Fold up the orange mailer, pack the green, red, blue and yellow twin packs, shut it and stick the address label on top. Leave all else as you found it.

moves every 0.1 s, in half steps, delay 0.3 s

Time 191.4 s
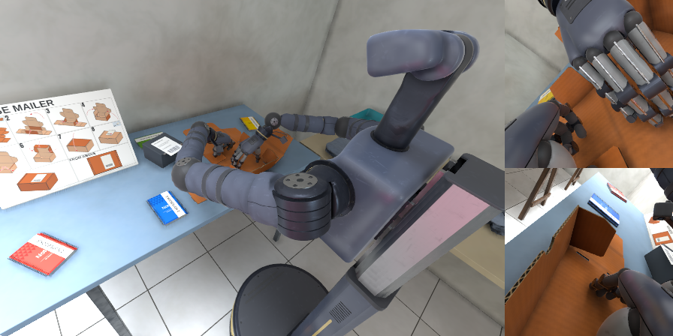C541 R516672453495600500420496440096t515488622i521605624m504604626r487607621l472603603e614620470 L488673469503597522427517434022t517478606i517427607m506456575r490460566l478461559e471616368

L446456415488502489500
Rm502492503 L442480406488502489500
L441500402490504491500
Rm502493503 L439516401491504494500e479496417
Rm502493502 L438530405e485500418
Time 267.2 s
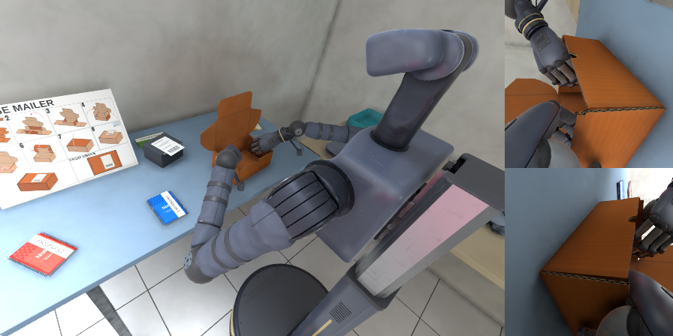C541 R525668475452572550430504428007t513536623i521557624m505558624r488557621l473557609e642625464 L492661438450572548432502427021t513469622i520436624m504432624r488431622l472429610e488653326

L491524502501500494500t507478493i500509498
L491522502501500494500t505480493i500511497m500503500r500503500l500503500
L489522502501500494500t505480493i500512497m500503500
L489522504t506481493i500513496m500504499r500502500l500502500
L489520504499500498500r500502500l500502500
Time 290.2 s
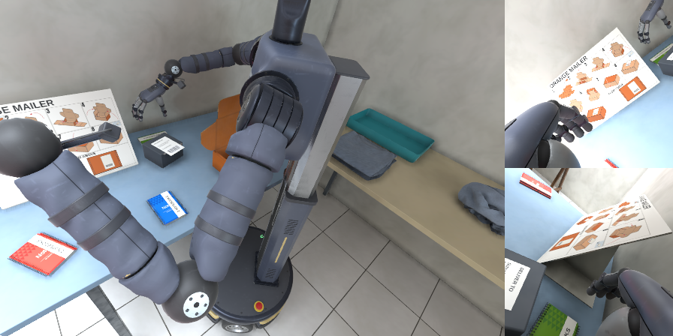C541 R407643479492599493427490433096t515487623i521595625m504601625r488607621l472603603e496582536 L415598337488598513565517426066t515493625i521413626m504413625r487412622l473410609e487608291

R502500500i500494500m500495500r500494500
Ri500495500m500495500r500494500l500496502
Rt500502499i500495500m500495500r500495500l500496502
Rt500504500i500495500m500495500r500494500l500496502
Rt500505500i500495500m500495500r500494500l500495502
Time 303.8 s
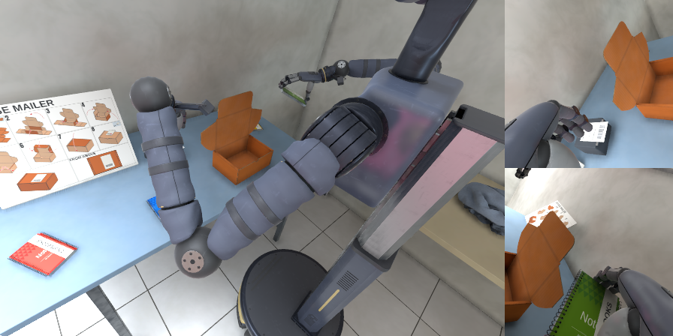C541 R558608504458591498409458495096t515477617i521617617m504616620r488616617l472609599e673556486 L459600391499599517506517402066t515493625i521413626m504413625r487412622l473410609e488611310

R500542500e500542500 L500540500e500542500
R500536500e500538500 L500538500e498540501
R500538498e500540500 L500540498e500542500
R500542498e500542500 L500542498e500542500
R500540500e500542500 L500542500e500542500
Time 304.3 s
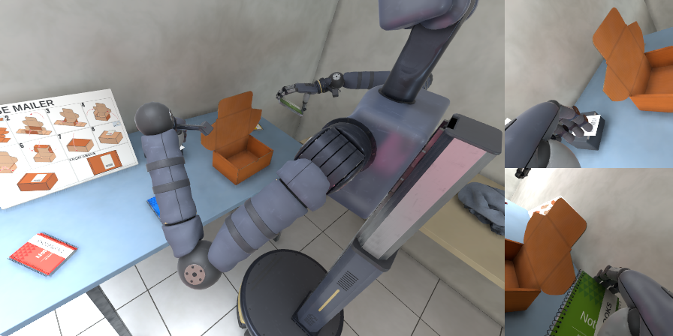C541 R558621504458591498409458495096t515477617i521617617m504616620r488616617l472609599e673568486 L459613391499598517506517402066t515493625i521413626m504413625r487412622l473410609e489623309

R502536500e502540499 L500536500e496538501
R500522500e502532499 L500522500e493530503
hold
hold
hold
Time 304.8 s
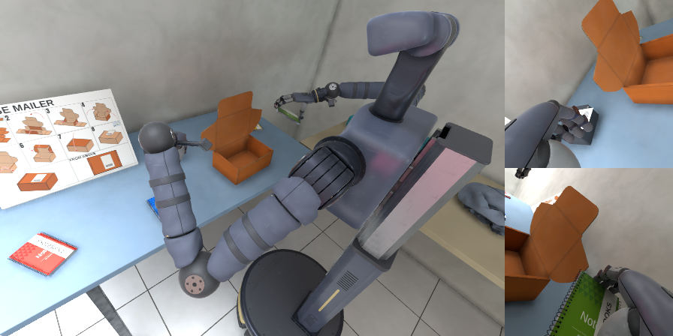C541 R558632504458591498409458495096t515477617i521617617m504616620r488616617l472609599e673579486 L459624391499599517506517402066t515493625i521413626m504413625r487412622l473410609e489634309

hold
hold
R499498477500492498500
R496494450501482496500
R483492424501472494500
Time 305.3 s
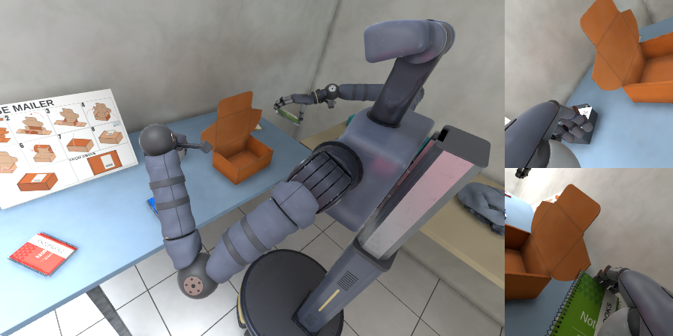C541 R558633504458591498409458495096t515477617i521617617m504616620r488616617l472609599e673581486 L459625391499598517506517402066t515493625i521413626m504413625r487412622l473410609e488636310

R472496409502462492500
R456502407502458492500
R442508414502460492500
R430514424503464488500
R422516430506466485500
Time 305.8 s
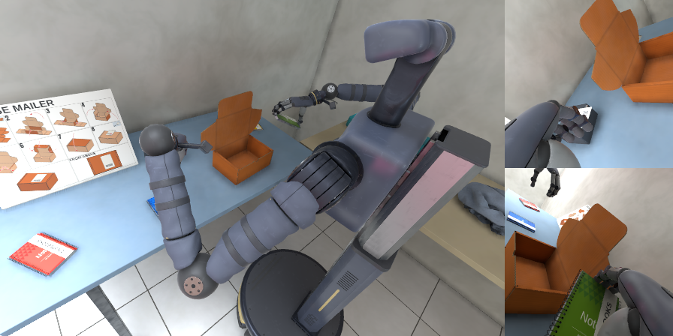C541 R555632489463593491411462476096t515477617i521617617m504616620r488616617l472609599e671585488 L460625391499598517506517402066t515493625i521413626m504413625r487412622l473410609e488636310

R417520435510468484500
R412522438512470484500e354548525
R411528442514472483500e348528515
R414530449517474481500t497513504i500493503m500489502r501490504
R424530457516480483500
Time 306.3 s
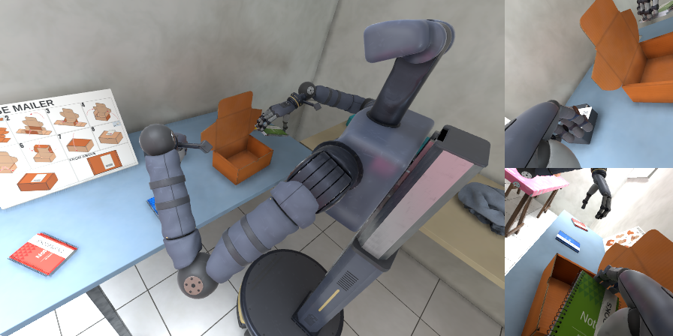C541 R536636468479597485420475445096t515477617i521617617m504616620r488616617l472609599e642609499 L459625391499599517506517402066t515493625i521413626m504413625r487412622l473410609e488636310

R438528467513484487500
R456522477510488492500
R471514485507492496500r501489504
R485508492
hold
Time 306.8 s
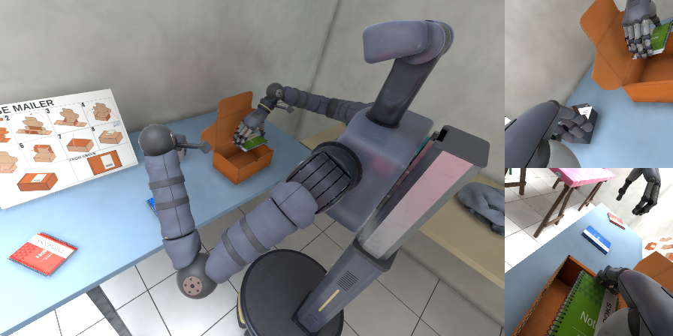C541 R516645455498600497432496427096t515477617i521617617m504616620r488615617l472609599e605614499 L459625391499599517506517402066t515493625i521413626m504413625r487412622l473410609e488636310

hold
hold
R497524505
R494550509
R495562505
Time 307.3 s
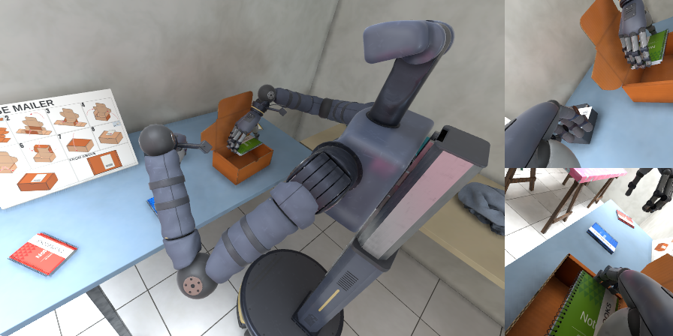C541 R512647453500600500435500424096t515477617i521617617m504616620r488615618l472609599e599614497 L459625391499598517506517402066t515493625i521413626m504413625r487412622l473410609e488636310

R498562501
R500560500
R502560500
R500552498
R500542500
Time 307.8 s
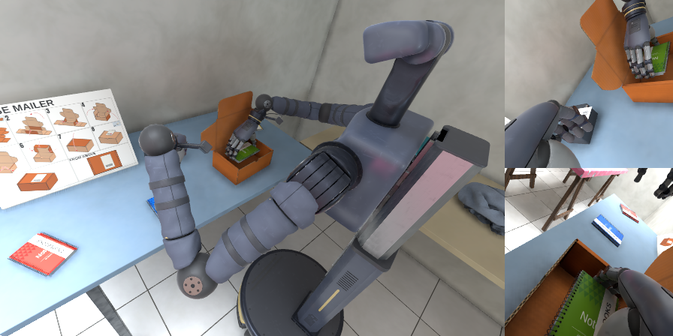C541 R510659455500600499435500424096t516477617i521616617m504616620r488615618l472609599e600620495 L459625391499599517506517402066t515493625i521413626m504413625r487412622l473410609e488636310

R500530500
R502522500t498511504i500494503m500491502r501492503
Rt499503501i500498501m500497501r500497501
R500502500t499499499i500501499m500501499r500501500l500501499
Rt499498499i500502498m500502498r500502499l500502498
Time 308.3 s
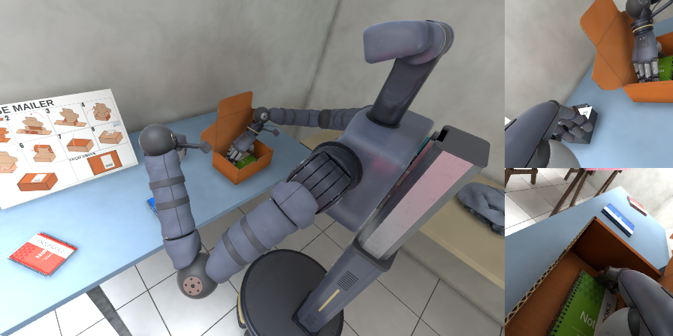C541 R511672455500600500435500424096t516477617i521616617m504616620r488615618l472609599e601625492 L459625391499598517506517402066t515493625i521413626m504413625r487412622l473410609e488636310

Rt499497498i500503498m500503498r500503498l500504497
Rt500496497i500504497m500503497r500503497l500505497
Rt498494495i500508494m500508493r500509492l499511489
Rt499495496i500505497m500506495r500506494l499509491
Ri500501499r500505495l498507493
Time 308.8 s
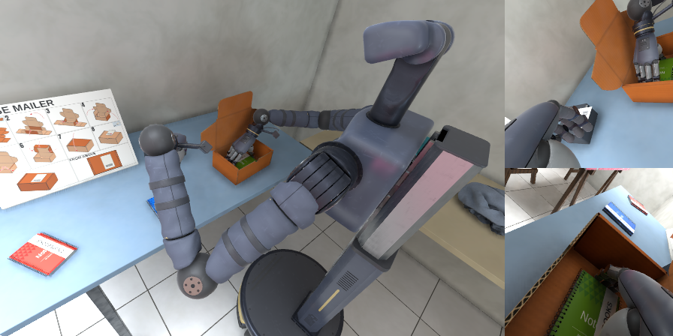C541 R511674455500600500435500424096t516474616i521619615m504619618r488618616l472611597e601626492 L459625391499598517506517402066t515493625i521413626m504413625r487412622l473410609e488636310

Ri500499501r500501499l499503497
hold
hold
Lt500502500i500498499
Lt500512500i500486497m500492499r500497500l500499500
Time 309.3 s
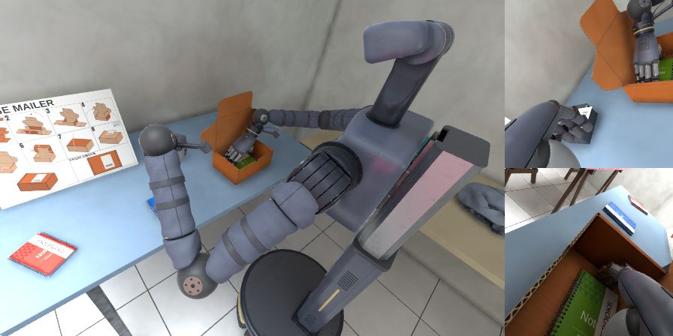C541 R511673455500600500435500424096t515468611i521625612m504626613r487626609l470622588e601626492 L459625391499598517506517402066t515493625i521413626m504413625r487412622l473410609e488636310

Lt501527494i500475492m500483496r500486497l499492497
Lt501534487i500467486m500466488r500476494l499482491
Lt501529483i500472485m500467486r500468488l498475484
Lt497516488i500483489r500471486l499477482
Lt500506494m500490493l498483483
Lt500502497m500496497r500492494
hold
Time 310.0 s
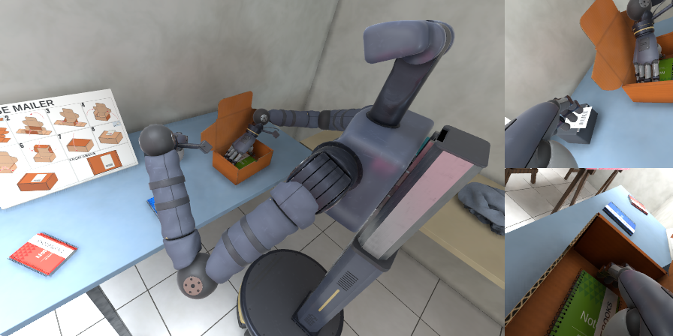C541 R510673455500600500435500424096t515468611i521625612m504626613r487626609l470622588e601626492 L459625391499598517506517402096t516529614i521377612m504380615r487387615l471392600e488636310

R502484500 L489504493498496500500t500498501i500501501m500501501r500502501l500498498
R502458499e499478512 L467512482496488499500t500495504i500502502m500502501
R503426497e496466518 L444522468494480499500t500499500i500501500m500501500
R505400495e493456521 L424530455490470500500t500498502i500502502m500501501
R513388497 L412534448490466500500t500502499i500500501
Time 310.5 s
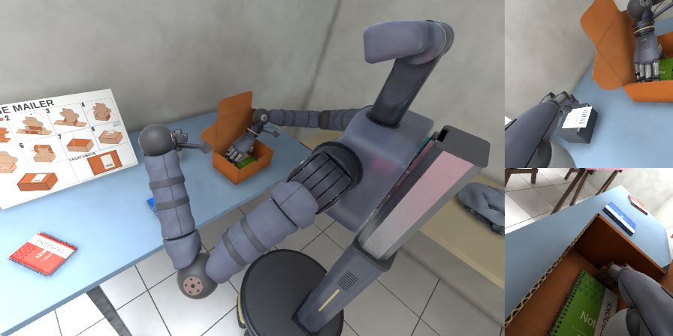C541 R511672455500600500435500424096t515468611i521625612m504626613r487626609l470622588e601625492 L458626390499599517507517402096t515536607i521371607m504370609r487369605l470377586e488636310

R528392503498502501500 L410536448490464498500
R553420521495504503500 L410536448492462498500
R582456544496508501500 L410536446494462499500
R598482562498514500500 L411534444494464499500
R601492569500516498500 L411532444494464499500
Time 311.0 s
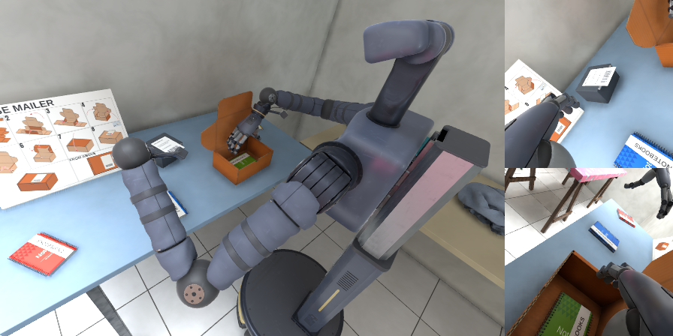C541 R514647454499600499434499425096t515468611i521625612m504626613r487626609l470622588e602614498 L438634378498600508533509406096t515534609i521372609m504372610r487371606l470376585e489634305

R598492571502516499500 L411532442496462499500
R593488574503516497500 L412534440498462500500
R591484577501518496500 L410532439498464501500
R586478580501522496500 L410530437498464501500
R576478578501522496500 L412528438500462502500
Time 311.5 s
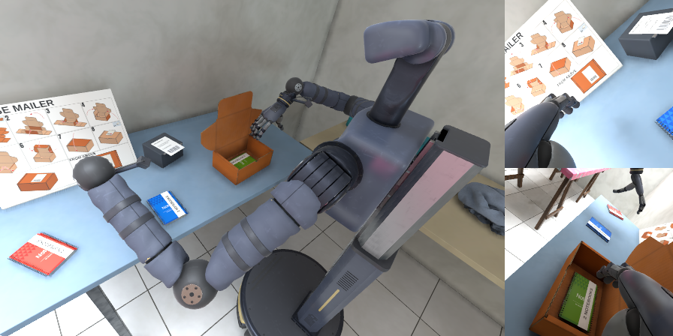C541 R539640470498600499426498433096t515468611i521625612m504626613r487626609l470622588e632608501 L414643362499600503564503423096t515535608i521372609m504372610r487371606l470376585e488631304

R559480570500520498500 L412530436500462502500
R542486555500516500500 L419530442500464502500
R527492541500512500500 L432526451500468502500
R514496526500508498500 L451522466498474500500
R505498512 L468518478498480500500
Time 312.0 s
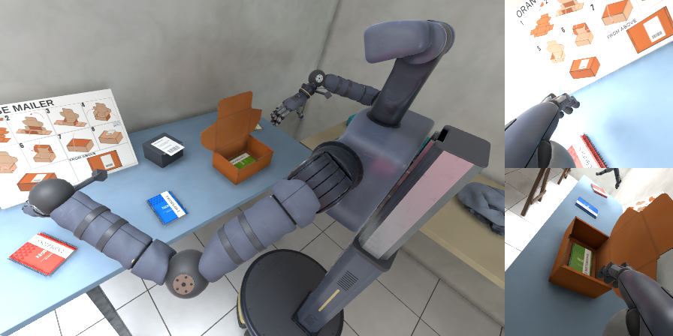C541 R560634491500600500414500449096t515468611i521625612m504626613r487626609l470622588e657596496 L390652345499600502586502449096t515535608i521372609m504372610r487371606l470376585e482627308

R501500504 L484514490498488500500
R500500500500500500500
hold
hold
hold
